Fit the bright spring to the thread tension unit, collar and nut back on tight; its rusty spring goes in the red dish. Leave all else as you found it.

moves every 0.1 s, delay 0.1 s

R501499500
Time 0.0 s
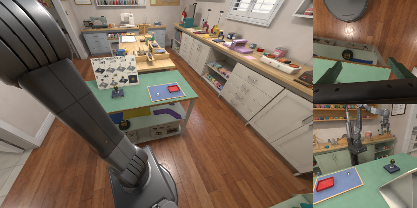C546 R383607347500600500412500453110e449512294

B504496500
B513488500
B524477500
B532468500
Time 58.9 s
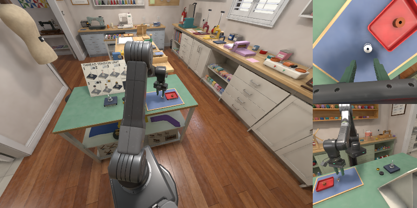C546 R509656428500600500590500457040e483542358

hold
R504503503
R509508507
R512516509
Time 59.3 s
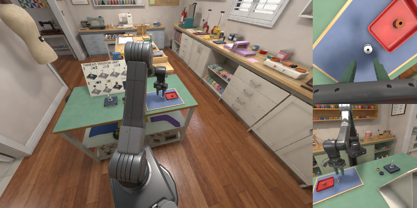C546 R511657429500600500590500457040e485544360

R511521508
R507519505
R502513501
R499506499
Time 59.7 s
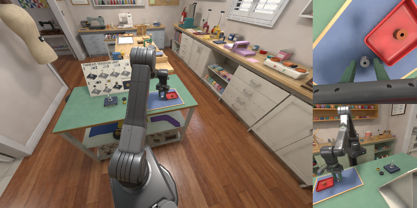C546 R515666432500600500590500457040e487550365

hold
hold
R500499499500500500477
hold
hold
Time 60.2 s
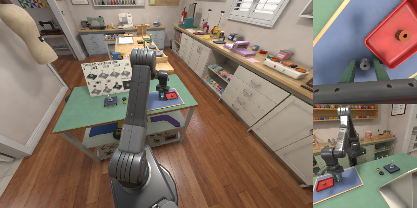C546 R514667432500600500590500457040e487550365

hold
hold
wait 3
R500490499
R498479498
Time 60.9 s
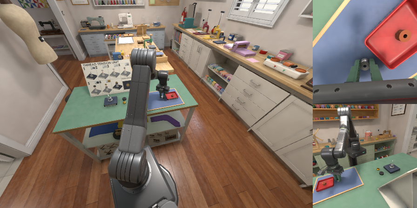C546 R514666432500600500590500457021e487550364

R491466497
R481460497500498500500
R467466496500494500500
R455478494500491500500
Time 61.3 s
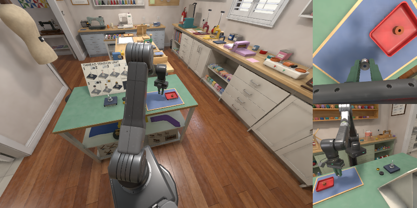C546 R506651431500600500592500461021e481541358

R449487493500490500500
R448491494500490500500
R448493494500491500500
R448493493500491501500
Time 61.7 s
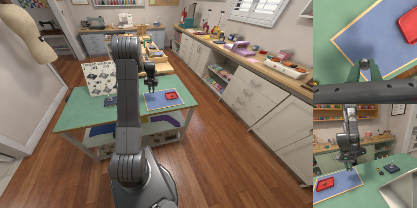C546 R485647429501600500597499474021e470536353

R448493493500491501500
R448493493500490500500
R447494493500490500500
R447493493500491500500
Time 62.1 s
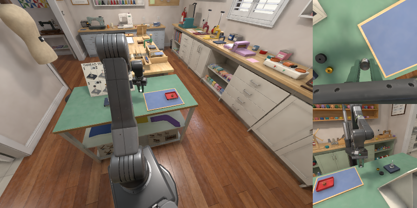C546 R462645427500600500599500489021e460534350

R448493494500491501500
R448493494500491501500
R448493493500491500500
R448493493500491500500
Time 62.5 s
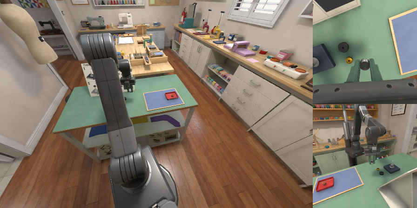C546 R440642424501600500600499502021e450534346

R448493494500490501500
R448494494500490501500
R448494493500491500500
R449494493500491500500
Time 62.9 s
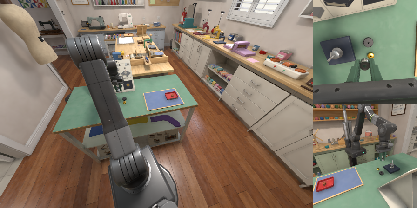C546 R417639422500600500599500516021e440536344

R453494494500491501500
R459494495500492501500
R471496496500495500500
R482497497500497500500
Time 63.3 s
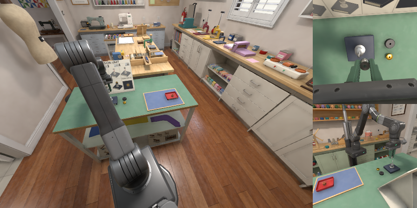C546 R400637420501600500596500527021e432539343

hold
R499499499
hold
R500499500
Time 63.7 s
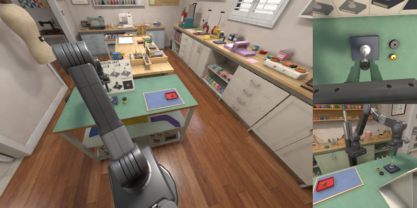C546 R398637420500600500596500528021e431539343

hold
R501501499
R501508499
R501515500
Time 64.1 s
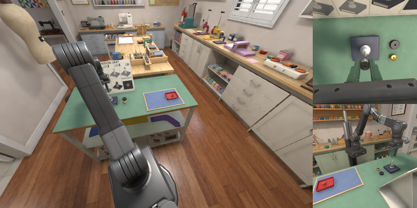C546 R398638420500600500596500528021e430539343

R501516500
R501514500
R501512499
R501514499
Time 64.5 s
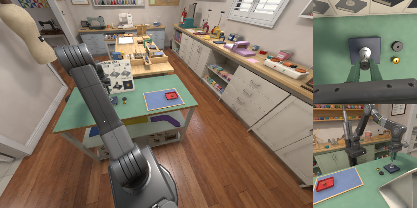C546 R398645420500600500596500528021e429542345

R501517499
R501519499
R500516500
R500511499
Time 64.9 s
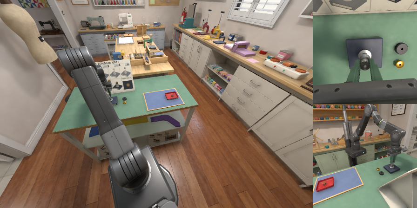C546 R398653420500600500596500528021e428545348

R500506499
hold
hold
R501499499500500500515
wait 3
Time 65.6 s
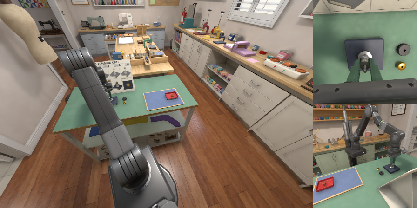C546 R398654420500600500596500528021e427546348

hold
hold
R500498500
R500492500
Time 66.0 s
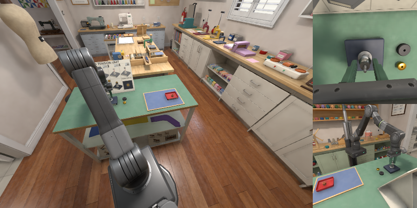C546 R398654420500600500596500528036e427546348

R501483499
R502469499
R506462501500501500518
R521471507501504500500
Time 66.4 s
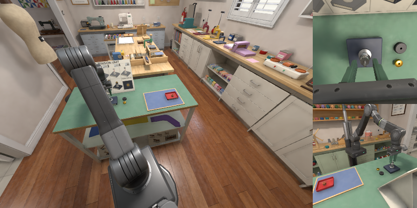C546 R398645420500600500596500528036e430541345

R537488512500507500500
R545500515500509500500
R545506515500509500500
R540516513500508500500
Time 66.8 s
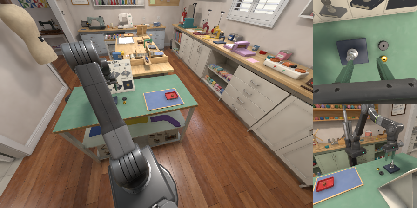C546 R413641426500600500598500518054e438539348

R533526510500507500500
R521533506
R510532503
R503525500
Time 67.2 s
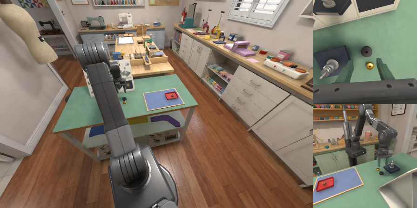C546 R425652430500600500600500510054e441544354

R501515499
R500506499
R500501499
hold
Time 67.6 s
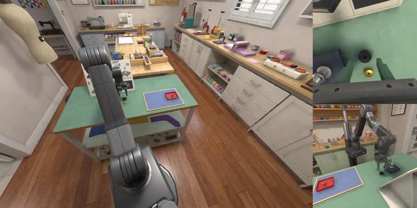C546 R426658430500600500599500510054e440546356

hold
R500505499
R500512499
R500518499
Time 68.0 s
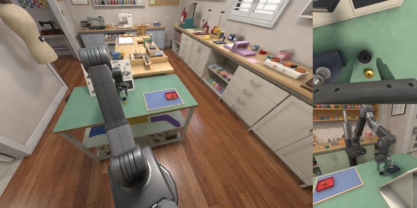C546 R426661430500600500599500510054e440547357

R501521499
R501518499
R500511499
R500505499
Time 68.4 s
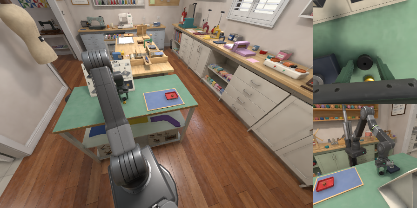C546 R426669430500600500599500510054e439551359

hold
hold
R500498499500500500479
hold
hold
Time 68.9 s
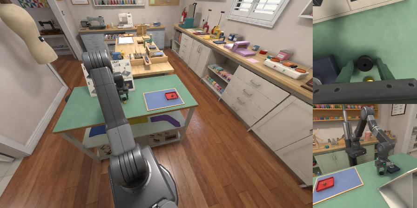C546 R426669430500600500599500510054e439551359

hold
hold
hold
hold
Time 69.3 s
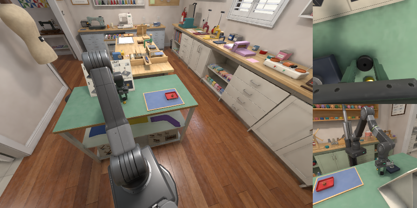C546 R426669430500600500599500510037e439551359

hold
hold
hold
R501500500
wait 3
R501492499
R501482499
R500467499
R499456499
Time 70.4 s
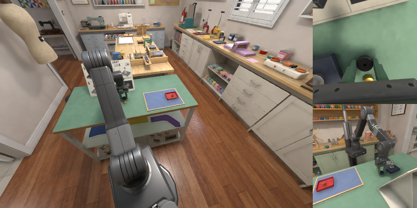C546 R426664430500600500599500510037e440547357

R497450498
R492450497
R483454493500498500500
R474460490500496500500
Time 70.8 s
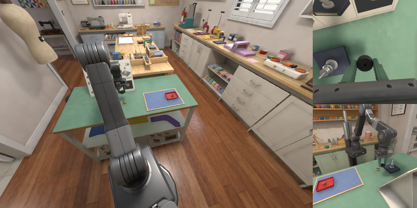C546 R424643429500600500599500510037e441539349

R465471487500493500500
R459480485500491500500
R459489485500491500500
R464494486500492500500
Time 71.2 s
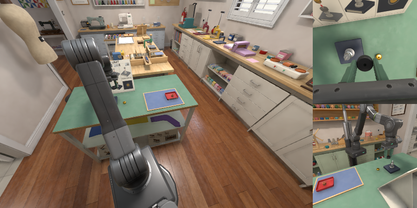C546 R408632424500600500598500521037e435536343

R474497490500495501500
R484498494500497501500
R493499497
hold
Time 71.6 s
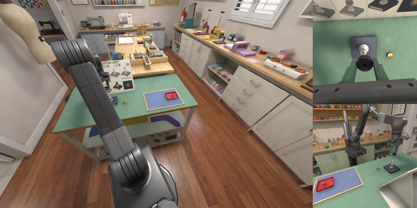C546 R398631421500600500596500528037e432537341

hold
hold
hold
R501508499
R501518499
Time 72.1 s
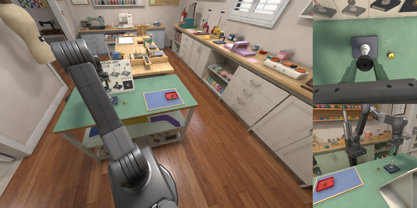C546 R398632420500600500596500528037e432537342

R501526499
R501527499
R501521499
R501514498
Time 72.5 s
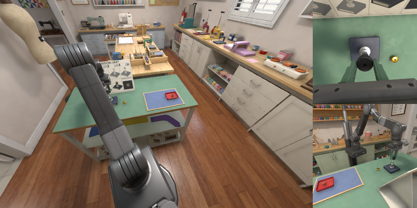C546 R398643420500600500596500528037e430541344

R501511499
R500512499
R500512499
R500510499
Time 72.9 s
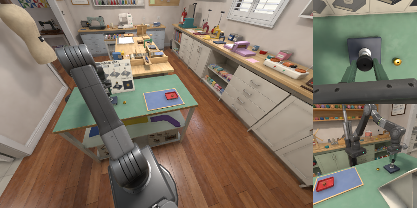C546 R398648420500600500596500528037e429543346

R501505499
hold
hold
R501500500500500500515
hold
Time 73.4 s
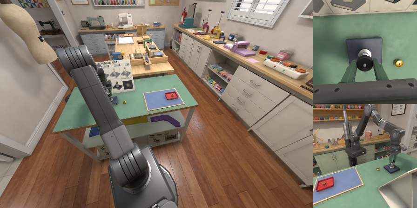C546 R398650420500600500596500528037e429543346

hold
hold
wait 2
R500493499
R500485499
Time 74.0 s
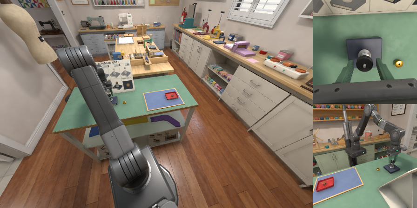C546 R398650420500600500596500528052e429543346

R508478498500501500491
R522475497500503500500
R537480495500506500500
R548492494500507500500
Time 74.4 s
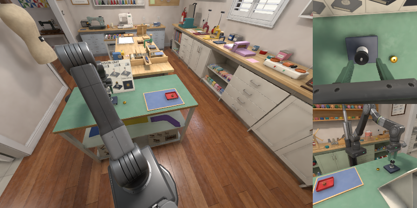C546 R404641420500600501597500525043e435537343

R551506494499508500500
R549517494499509500500
R539527495500507499500
R524535496
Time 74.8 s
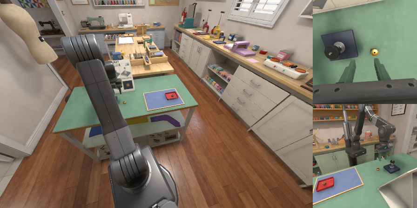C546 R425645417499600500599501513043e443534344

R511534498
R504525499
R501513499
hold
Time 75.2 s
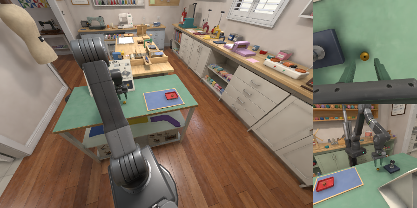C546 R429658417500600500599500512043e442538348

hold
hold
R500505499
R500512499
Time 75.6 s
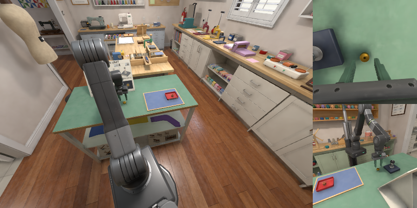C546 R429659417500600500599500512043e442538349

R500519499
R500521499
R500517499
R500511499
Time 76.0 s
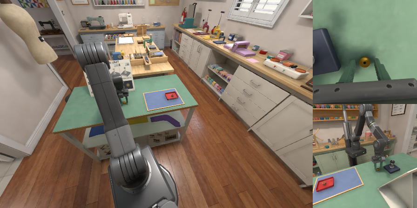C546 R429667417500600500599500512043e440542352

hold
R500501499
hold
R500499499500500500479
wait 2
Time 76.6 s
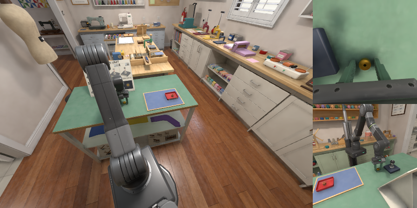C546 R429669416500600500599500512043e440543353

hold
hold
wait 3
R500492499
R500482500
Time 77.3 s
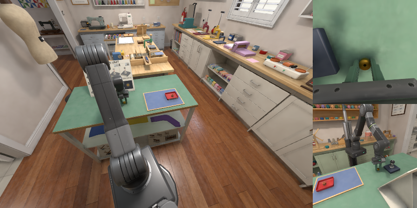C546 R429669416500600500599500512026e440543352

R500468500
R499459499
R494453499
R488454500
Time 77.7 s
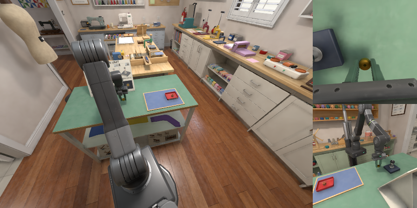C546 R428654417500600500599500512026e443535345

R477460502500496500500
R468467503500492500500
R460477504500490500500
R456485504500489500500
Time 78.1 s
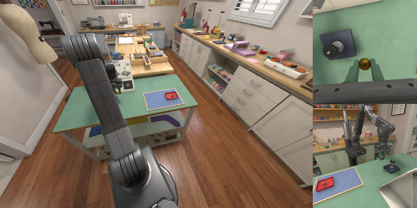C546 R417638418500600500598500519026e439533341

R458493504500490501500
R464496503500491501500
R475498502500494501500
R485498501500497500500
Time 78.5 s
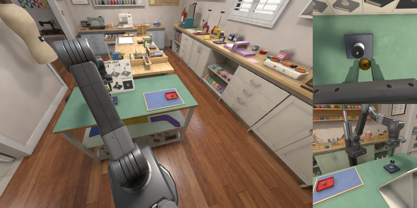C546 R401635420500600500594500533026e432538342

R494499500500499500500
hold
hold
hold
hold
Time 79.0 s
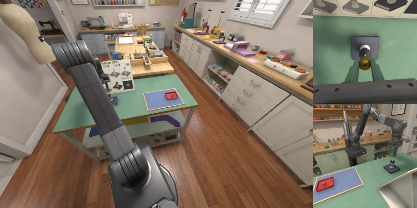C546 R398635420500600500594500535026e431538342

R501505500
R501512500
R500517499
R500518499
